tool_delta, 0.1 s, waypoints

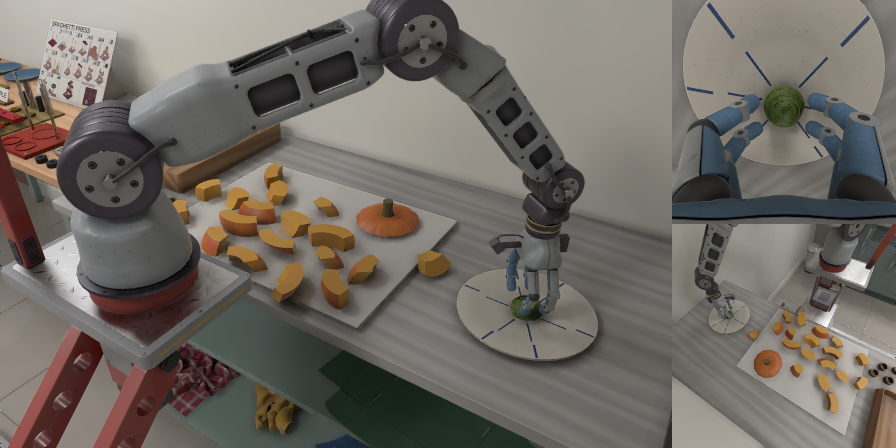R 356 701 837, 0 100 0, -9 0 100, 52, tips 18 -34 146, 18 34 146, -18 34 146, -18 -35 146. Base. Camera 751, -1 54 84, 100 2 0

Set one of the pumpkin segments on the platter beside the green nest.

R570562455500500513506t500497500i500503500m500503500r500499500 B500500500
